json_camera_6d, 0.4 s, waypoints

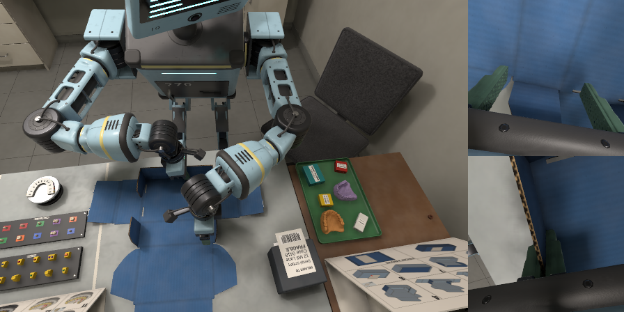R -158 63 863, 14 54 83, 7 83 -56, 3. L -81 198 756, -3 54 84, -7 -84 53, 94. Base. Camera 1607, 4 -54 -84
{"right": {"position": [-0.158, 0.063, 0.863], "rotation": [0.988, -0.134, -0.081, 0.067, 0.828, -0.557], "gripper": 0.003}, "left": {"position": [-0.081, 0.198, 0.756], "rotation": [-0.997, 0.038, -0.064, -0.066, -0.842, 0.535], "gripper": 0.094}, "base": [0.000, 0.000, 0.000]}

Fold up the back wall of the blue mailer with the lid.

{"right": {"position": [-0.160, 0.066, 0.873], "rotation": [0.987, -0.132, -0.089, 0.064, 0.841, -0.537], "gripper": 0.000}, "left": {"position": [-0.052, 0.187, 0.760], "rotation": [-0.997, 0.038, -0.064, -0.067, -0.842, 0.535], "gripper": 0.090}, "base": [0.000, 0.000, 0.000]}
